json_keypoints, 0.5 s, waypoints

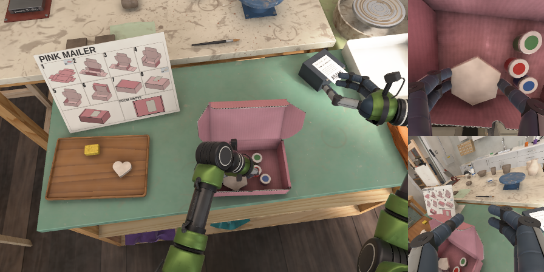R 651 -296 1219, 82 49 -30, 45 -87 -20, 40, tips 0 -29 145, 12 28 147, -12 28 147. L 544 -44 909, 6 0 -100, -9 -100 0, 73, tips 0 44 145, 12 -46 147, -12 -47 147. Base. Camera 256 68 1828, 44 -3 -90, -12 -99 -3
{"right": {"points": [553.0, -355.5, 1255.0, 637.2, -270.1, 1224.8, 664.3, -322.3, 1212.7], "thumb": [0.0, -29.0, 145.3], "index": [11.5, 28.5, 146.7], "middle": [-11.5, 27.9, 146.8]}, "left": {"points": [536.1, -44.0, 1028.8, 539.6, -90.7, 908.9, 547.9, 1.9, 909.1], "thumb": [0.0, 43.6, 144.6], "index": [11.5, -46.3, 146.5], "middle": [-11.5, -46.7, 146.5]}, "base": [0.0, 0.0, 0.000]}

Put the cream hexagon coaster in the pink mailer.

{"right": {"points": [553.0, -355.0, 1255.1, 637.3, -269.7, 1224.9, 664.4, -321.8, 1212.9], "thumb": [0.0, -28.5, 144.6], "index": [11.5, 28.8, 146.4], "middle": [-11.5, 28.5, 146.4]}, "left": {"points": [535.4, -42.2, 999.8, 539.7, -88.6, 880.3, 547.8, 2.0, 880.0], "thumb": [0.0, 44.7, 144.6], "index": [11.5, -47.4, 147.0], "middle": [-11.5, -47.7, 147.0]}, "base": [0.2, -0.1, 0.000]}
